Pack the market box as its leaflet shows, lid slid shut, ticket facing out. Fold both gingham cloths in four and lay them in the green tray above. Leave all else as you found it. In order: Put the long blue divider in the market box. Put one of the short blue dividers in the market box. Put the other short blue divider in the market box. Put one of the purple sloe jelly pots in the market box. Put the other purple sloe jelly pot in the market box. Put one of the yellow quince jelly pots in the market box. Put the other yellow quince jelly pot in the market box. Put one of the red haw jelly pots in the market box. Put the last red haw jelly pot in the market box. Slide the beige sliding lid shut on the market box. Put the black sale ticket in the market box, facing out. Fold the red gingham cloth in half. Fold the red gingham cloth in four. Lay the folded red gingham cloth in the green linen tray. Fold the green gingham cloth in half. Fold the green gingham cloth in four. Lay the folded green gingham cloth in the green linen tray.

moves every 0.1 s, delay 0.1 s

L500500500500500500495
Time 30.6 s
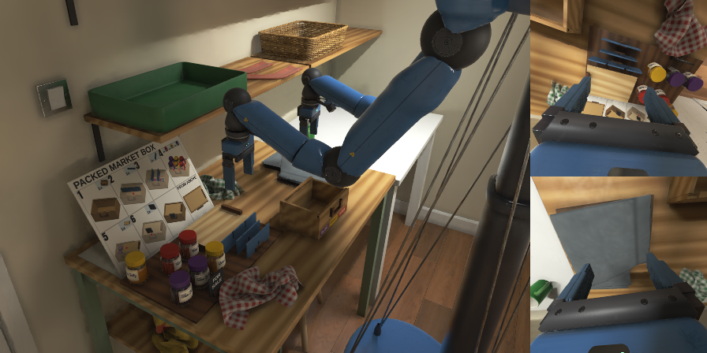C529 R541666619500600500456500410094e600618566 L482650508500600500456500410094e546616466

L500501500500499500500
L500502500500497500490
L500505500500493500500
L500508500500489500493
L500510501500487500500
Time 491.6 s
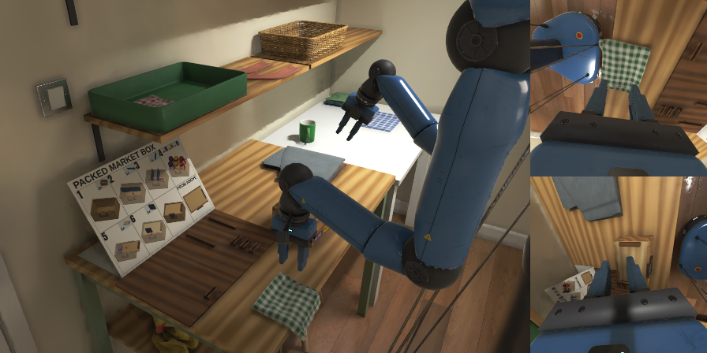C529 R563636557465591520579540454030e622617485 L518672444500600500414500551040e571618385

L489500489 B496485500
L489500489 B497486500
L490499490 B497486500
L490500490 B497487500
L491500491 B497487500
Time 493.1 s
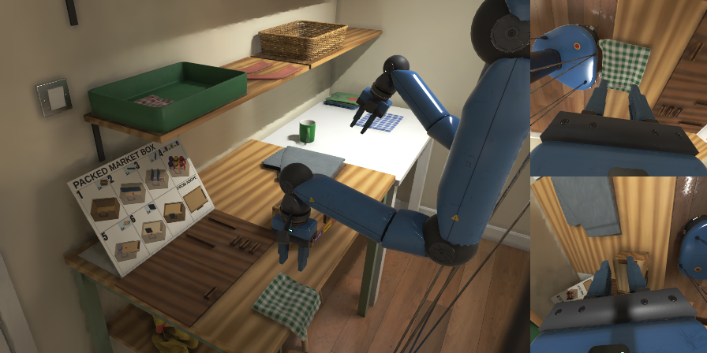C529 R577636571465591520579540454030e636617499 L518672444500600500414500550040e584618399

L496500497 B499496500
L497500497 B499497500
B499498500
L500499499
L500499499
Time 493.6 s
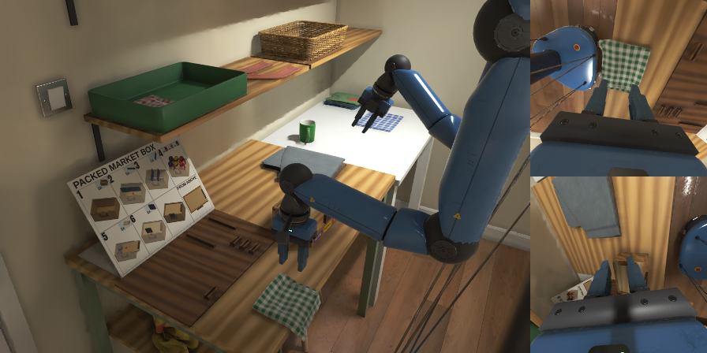C529 R578636573465591520579540454030e637617500 L518672444500600500414500550040e585618401

hold
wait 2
L500500500
hold
hold
L502502498501500502503
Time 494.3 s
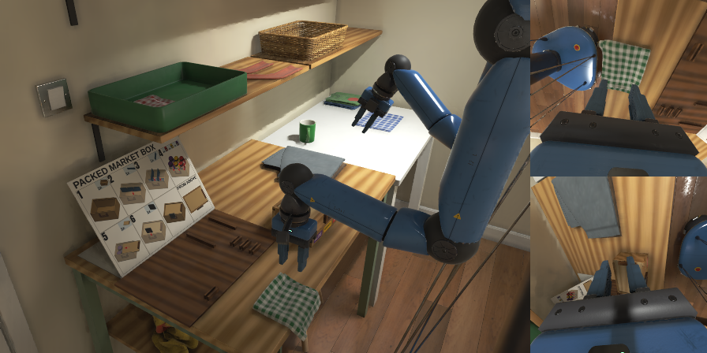C529 R578636572465591520579540454030e637617500 L518672444500600500414500550040e585618401

L504506496503500504506
L506511492505500507500
L508514490506500510508
L509515489507500512500
L510516489507500513500
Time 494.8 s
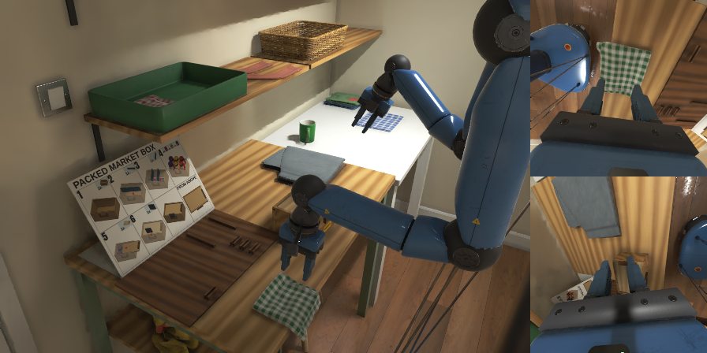C529 R578636572465592520579540454030e637617500 L521678440488599508415485550048e598617393

L509515491507500513500
L508515493508501513505
L507515494508500513500
L507514494508500513500
L508514495508500513500
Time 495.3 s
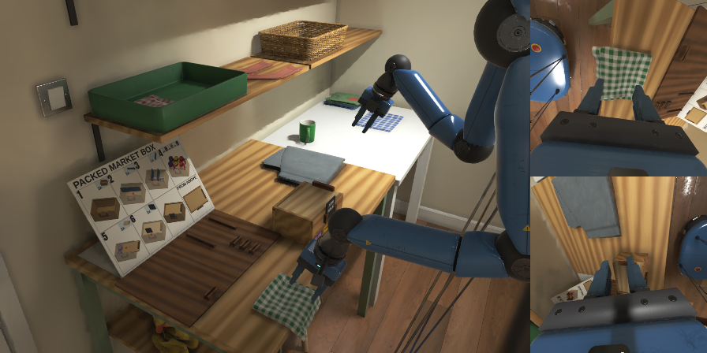C529 R578636572465591520579540454030e637617500 L525685436466592520421461547053e612614385

L508514495508500513503
L507513495508500513500
L506513495508500513500
L505513497507500513500
L504513498507500513504
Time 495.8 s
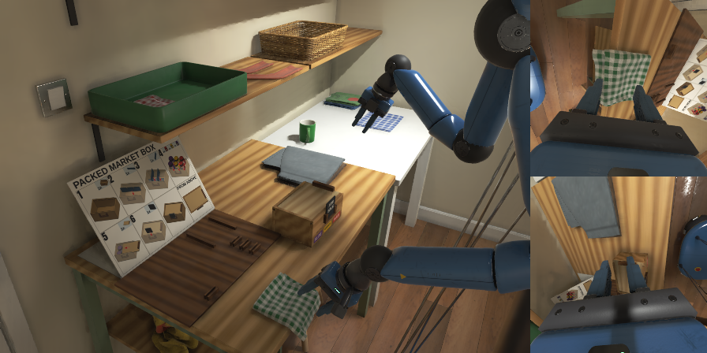C529 R578636572465591520579540454030e637617500 L529693434445577533434436539056e622609379

L504512498508500513500
L504512497508500513500
L503512497508500513500
L502512498508500512504
L501513499508500512500
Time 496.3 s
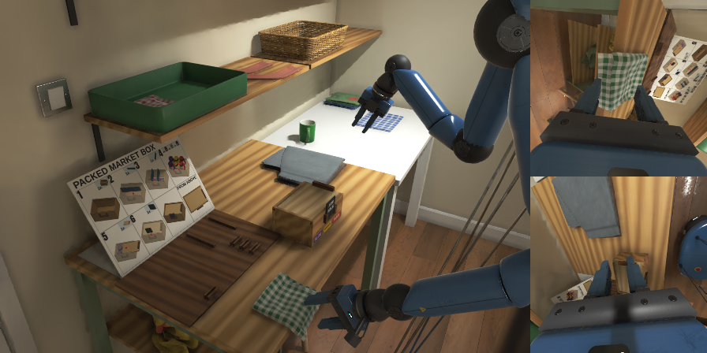C529 R578636572465591520579540454030e637617500 L531700432428556542452417528060e621610380

L500513501507500513500
L499513501507500512500
L498512500507500511500
L499509500505500508500
L500505500503500505500
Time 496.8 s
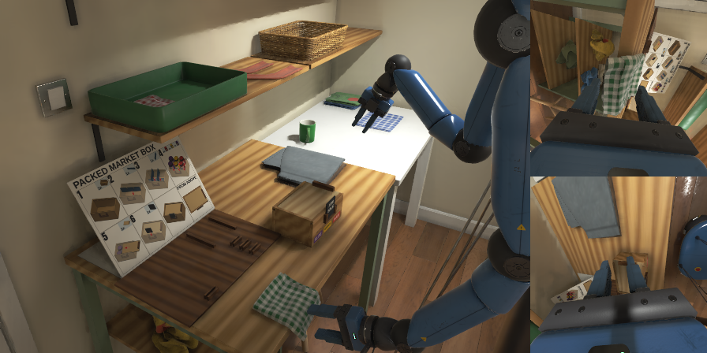C529 R578636572465591520579540454030e637617500 L531708432418531548473405516064e606616389

hold
hold
L501500500500500500500
hold
hold
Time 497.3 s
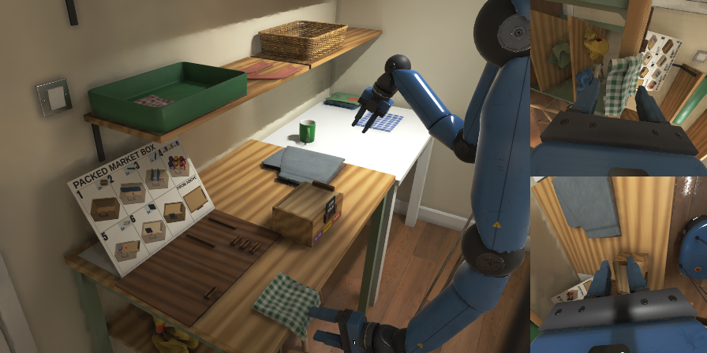C529 R578636572465591520579540454030e637617500 L531709432417526549478403513064e600617392

L497500501
L495501503
L492501505
L490500506
L490501506
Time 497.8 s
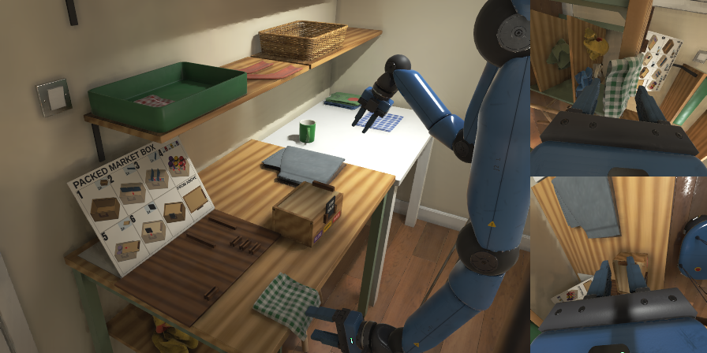C529 R578636572465591520579540454030e637617500 L529709434417526549478403513064e597617393

L490501506
L490500506
L491500506
L491499506
L494498504
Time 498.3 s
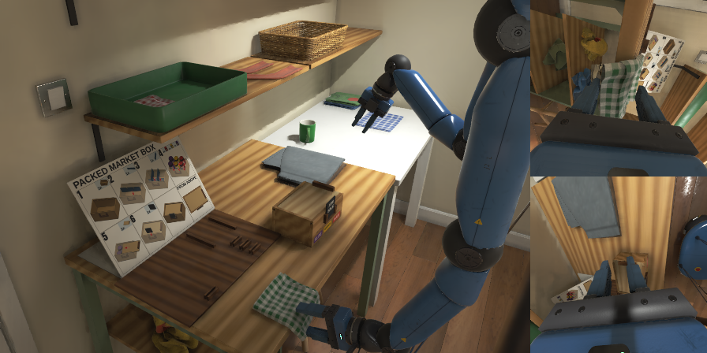C529 R578636572465591520579540454030e637617500 L523710437417526549478403513064e592618396

L497497502
L499495500
L501494499
L502494499
L503494498
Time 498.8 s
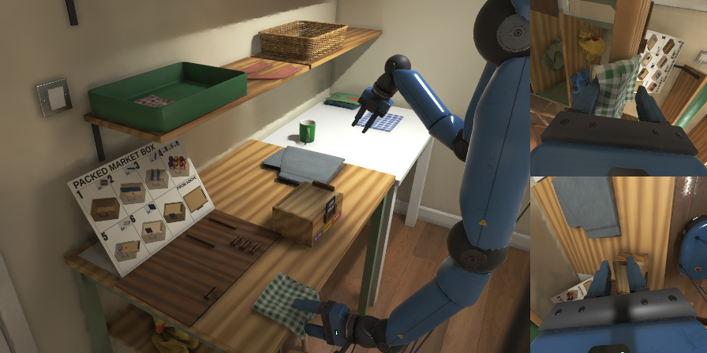C529 R578636572465591520579540454030e637617500 L522708438417526549478403513064e595618395

L502494498
L503494498
L502494499
L503495499
L502494499
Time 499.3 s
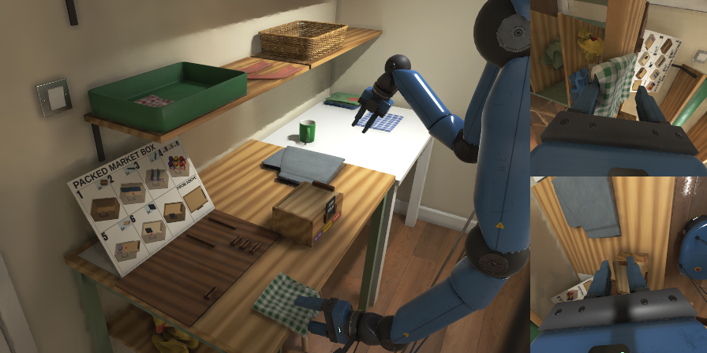C529 R578636572465591520579540454030e637617500 L523705437417526549477404513064e601617391

L501494499
L500495500
L499495501
L499496501
L498496501
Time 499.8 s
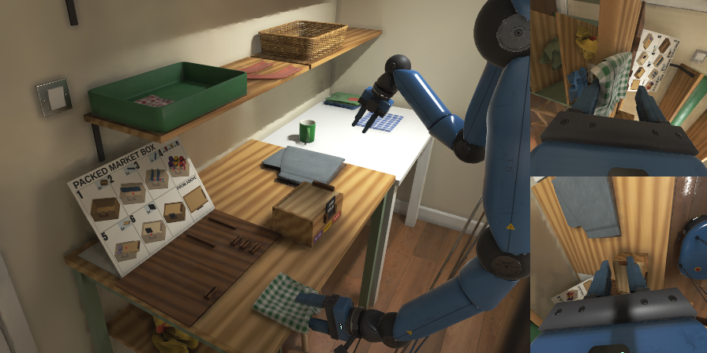C529 R578636572465591520579540454030e637617500 L523702437417526549477403513064e605616389

L497496501
L496497502
L497498502
L498498502
L498499501
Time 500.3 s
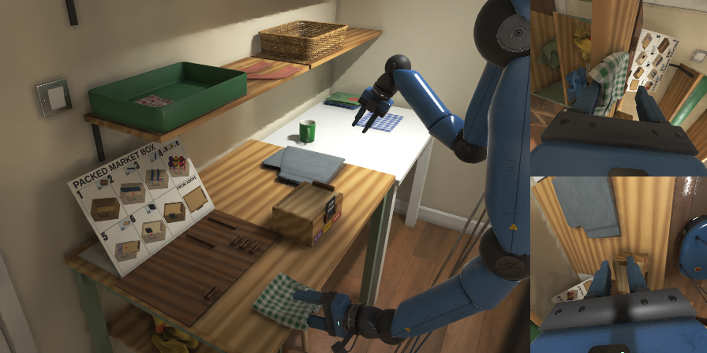C529 R578636572465591520579540454030e637617500 L522700438417526549478403513064e606616389

hold
L500499500
hold
hold
L501500500
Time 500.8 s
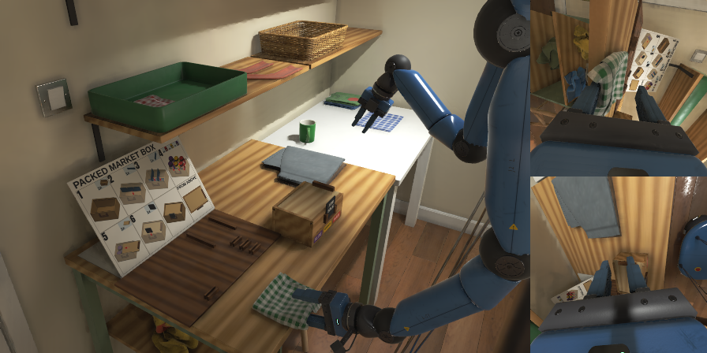C529 R578636572465591520579540454030e637617500 L521700438417526549478403513064e606616388

L502500499
L503500498
L504501497
L505501497
L505500497
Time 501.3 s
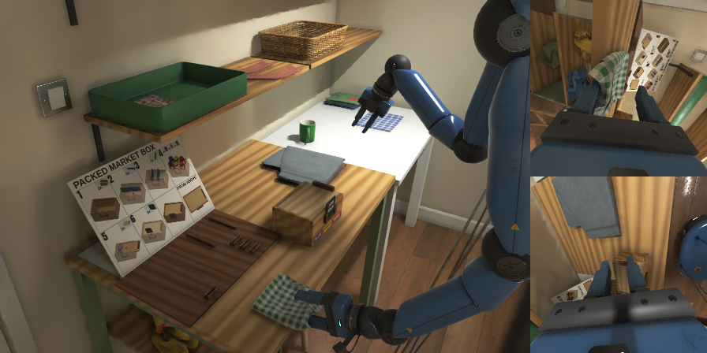C529 R578636572465591520579540454030e637617500 L523700437417526549478403513064e606615388

L505499497
L504499497
L504499497
L503499498
L502498499
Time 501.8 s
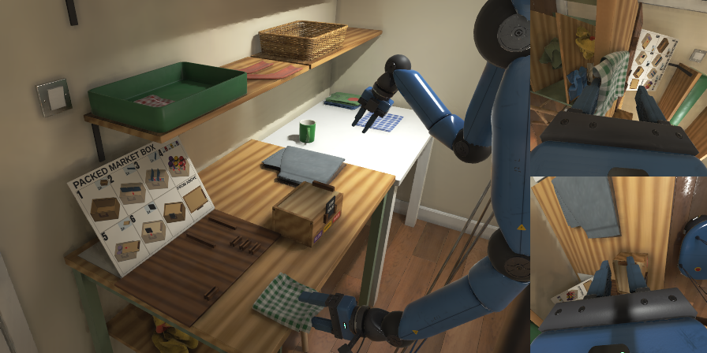C529 R578636572465591520579540454030e637617500 L525700436417526549478403513064e608615387

L501497499
L501497499
hold
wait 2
L500499500500500500492
L499500501500500500486
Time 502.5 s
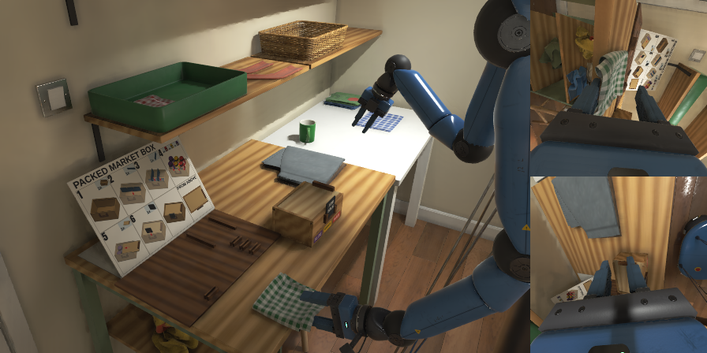C529 R578636572465591520579540454030e637617500 L526699435417526549478403513064e610614386

hold
L499501501500500500487
L500503500
L500503500500500500493
L500503500
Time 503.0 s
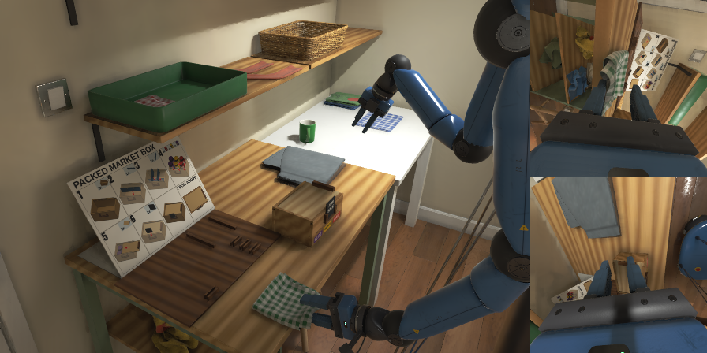C529 R578636572465591520579540454030e637617500 L526699436417526549477403513044e609615387

L500504500500500500494
L500504500
L500503500500500500494
L501503500
L501504500500500500493
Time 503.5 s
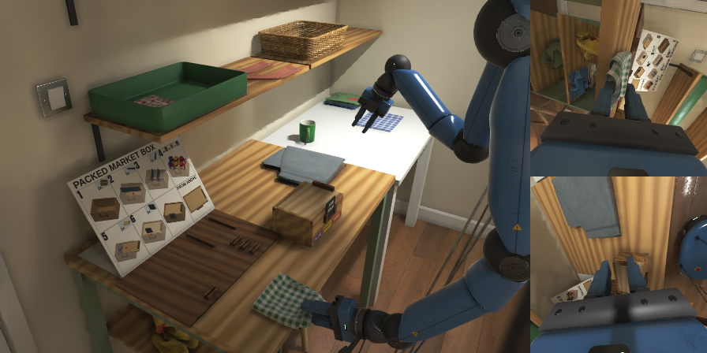C529 R578636572465591520579540454030e637617500 L526701436417526549478403513025e607615388

L500504499
L499503500
L500503500
L499503501
L499503501
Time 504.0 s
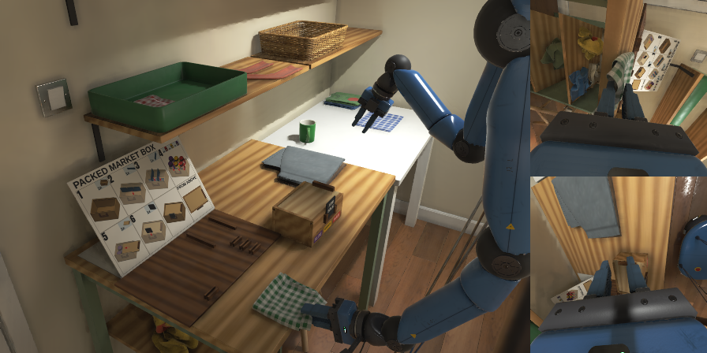C529 R578636572465591520579540454030e637617500 L526703436417526549478403513018e604616389

L498502501
L497502501
L497502502
L497501502
L497501502
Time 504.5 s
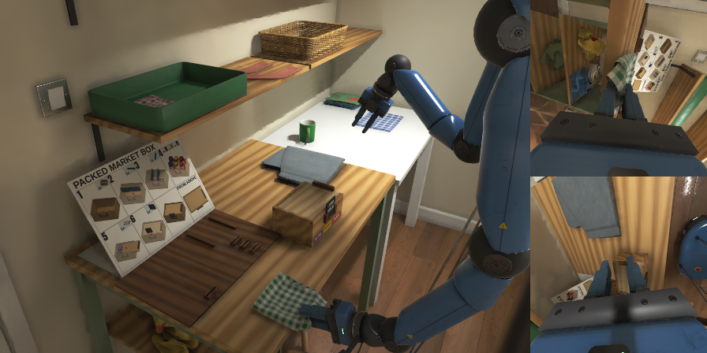C529 R578636572465591520579540454030e637617500 L524705436417526549478403513018e602617391

L497501502500500500497
L497500502500500500509
L498500501
L499500501
hold
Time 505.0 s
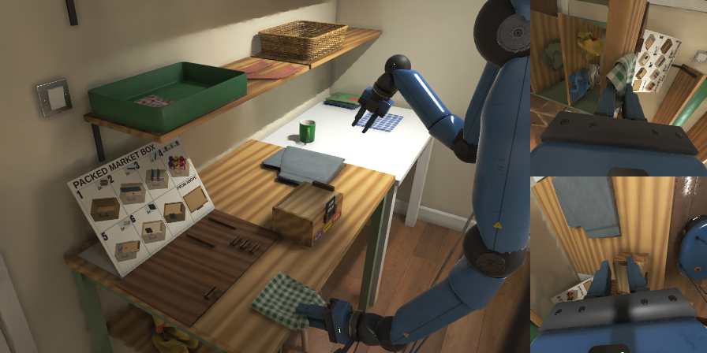C529 R578636572465591520579540454030e637617500 L523705437417526549478403513016e600617392

hold
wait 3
L501500499500500500503
L502500498500500500506
L504499497
L506499497500500500511
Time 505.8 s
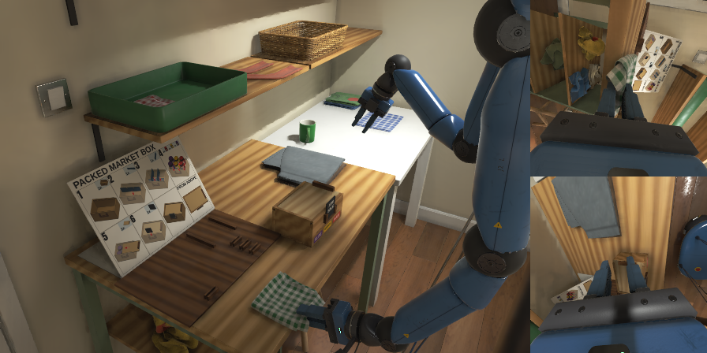C529 R578636572465591520579540454030e637617500 L523705437417526549477403513017e600617392

L507499496
L507498495500500501507
L508499495
L509499495500500500506
L509498495
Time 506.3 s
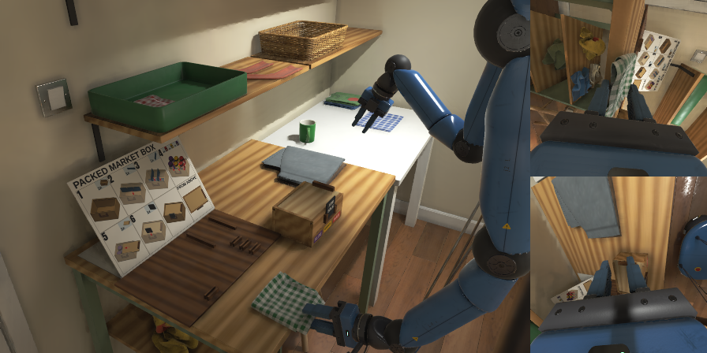C529 R578636572465591520579540454030e637617500 L528705434417526549478403513041e603616390

L509498494500500499503
L508497495498500496500
L505495497496500493503
L503493499494501490500
L501490500492500487500
